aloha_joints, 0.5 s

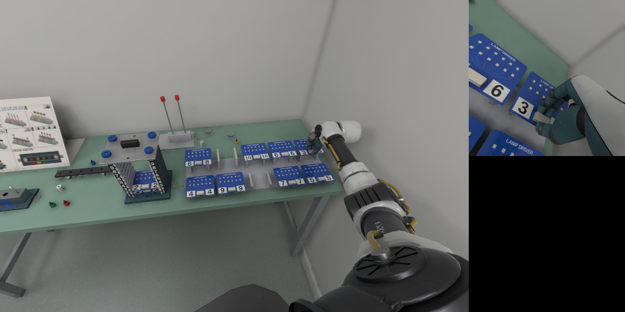R joints 25 46 55 45 -49 -6, 490 -649 82, 5 -2 -100, 94 -34 5, 11, tips 15 32 125, 24 58 126, 7 59 126, -10 40 66, -22 39 60. Torso joints 413. Base. Head -28 45. Camera 66 -44 713, 62 -33 -71, -47 -88 0
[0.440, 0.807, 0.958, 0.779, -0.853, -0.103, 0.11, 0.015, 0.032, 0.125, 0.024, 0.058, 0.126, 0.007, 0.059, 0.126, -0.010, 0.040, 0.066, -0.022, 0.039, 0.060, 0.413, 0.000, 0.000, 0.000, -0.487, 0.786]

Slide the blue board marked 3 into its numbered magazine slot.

[0.416, 0.828, 1.008, 0.783, -0.879, -0.069, 0.00, 0.017, 0.051, 0.119, 0.022, 0.050, 0.123, 0.006, 0.053, 0.123, -0.010, 0.040, 0.061, -0.021, 0.040, 0.056, 0.413, 0.000, 0.000, 0.000, -0.487, 0.787]
